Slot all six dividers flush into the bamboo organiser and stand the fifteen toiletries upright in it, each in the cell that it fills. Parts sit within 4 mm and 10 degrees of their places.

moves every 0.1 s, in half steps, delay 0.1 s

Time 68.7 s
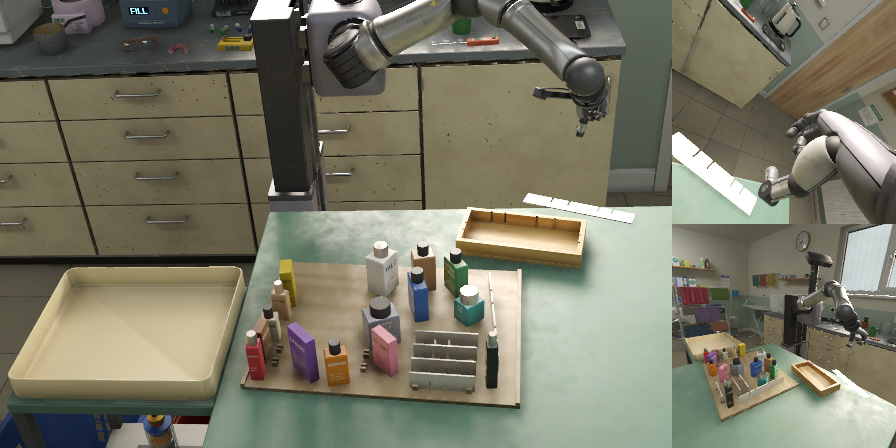C535 R606729647502600508547492588030t513510591i513568591m505537562r492534555e552664674

Rt500499503i500503504m500500504
Rt501493510i502509511m499504520
Rt501486512i502516512m499524537
Rt499483508i504516507m500544536
Rt500487503i505507503m501546521
Rt500493500i504503500m501527505
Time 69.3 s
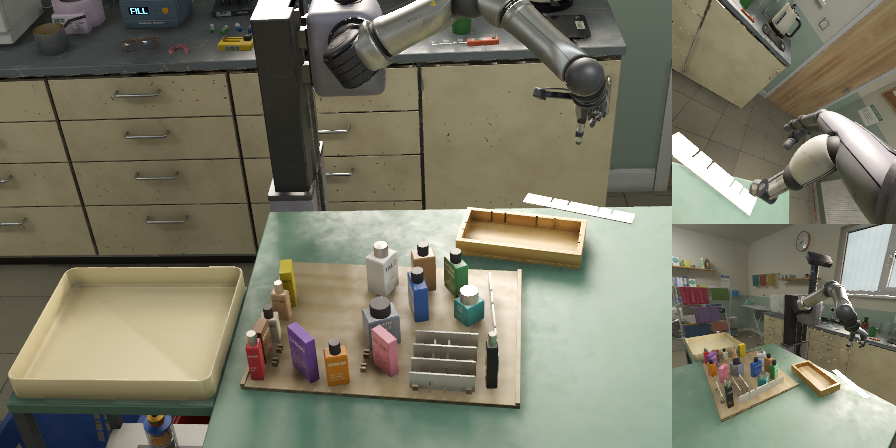C535 R606729647502600508547492588071t513494603i516588604m504568604r492534555e552664674

Rt500497500i503501500m501514500
hold
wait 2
R500498502
R502498500496502497500
R507496497495506493500
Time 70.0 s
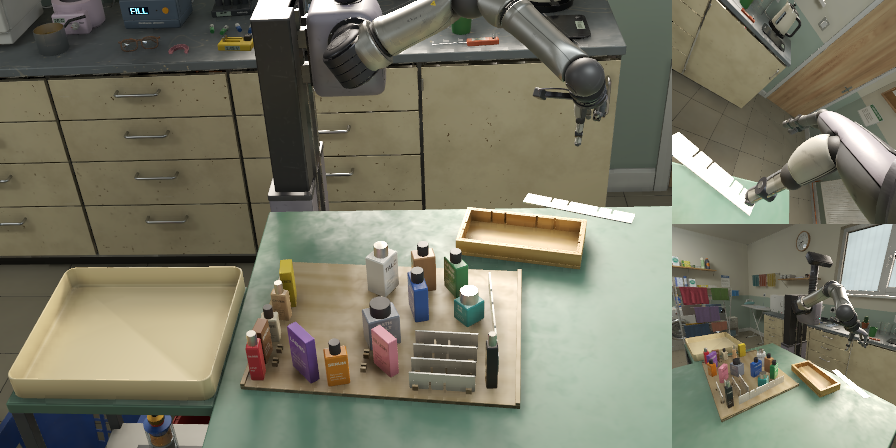C535 R606729647502600508547492588081t513489603i520589604m505589605r492534555e552664674

R513494494492510489500e491484505
R518492491488516484500e487478506
R522490487485520481500e483470507
R525486482479524478500e478466511
R526482480476528476500e474460512
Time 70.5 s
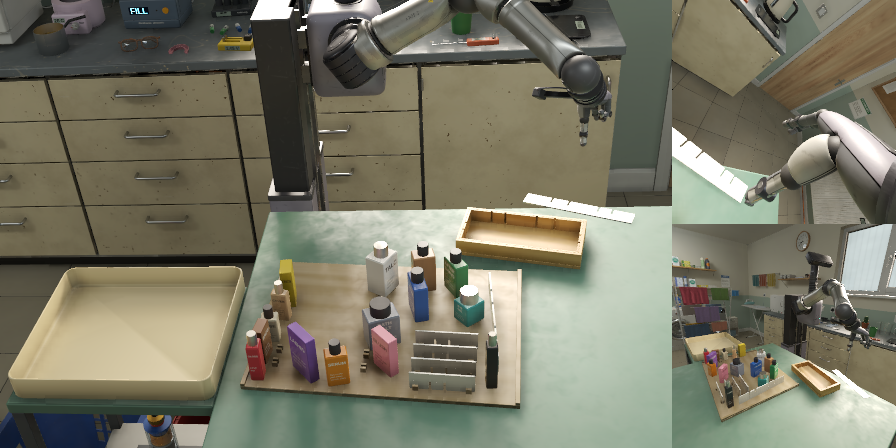C535 R610728645510599501553493584081t513489603i520589604m505589605r492534555e550661675

R522480475474532475500e469456513
R517476472469536477500e465452515
R511474469467538478500e461450516
R505474466463538480500e457450517
R503476468458536481500e459454516
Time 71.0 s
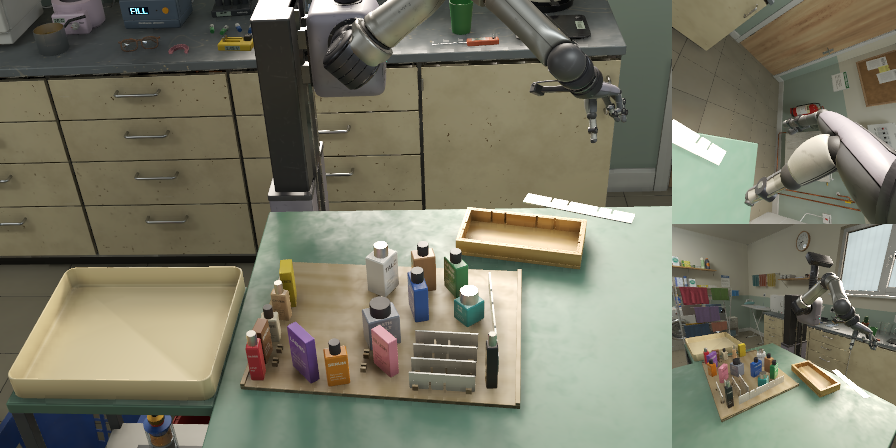C535 R615724639525594478571498570081t513489603i520589604m506589605r492534555e543651678

R508484475452532484500e465464515
R519496485445524489500e480480513
R533510497438516496500e497498508
R543522509433508503500e513512504
R543528521431506511500e522522502
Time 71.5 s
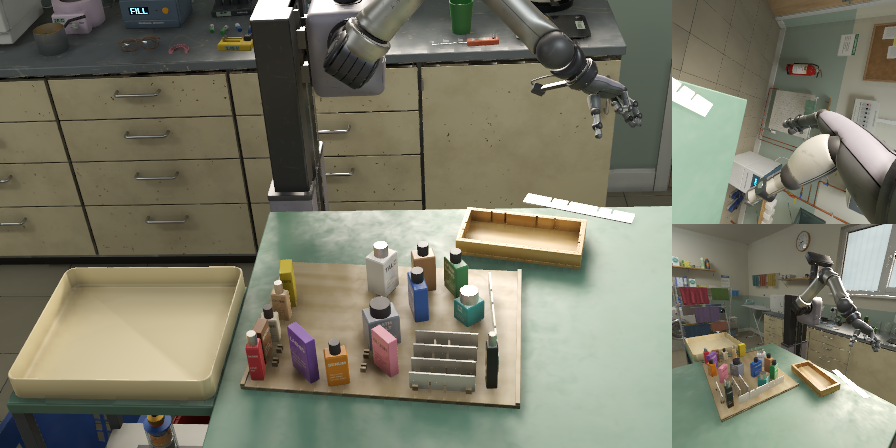C535 R619721632526577441584511552081t513489603i520589604m506589605r492534555e537645681

R533530532434504520500e526526500
R516530541441506529500e526528500
R497528546446508536500e526530502
R479526553450510545500e526530502
R466522557457510552500e524528502
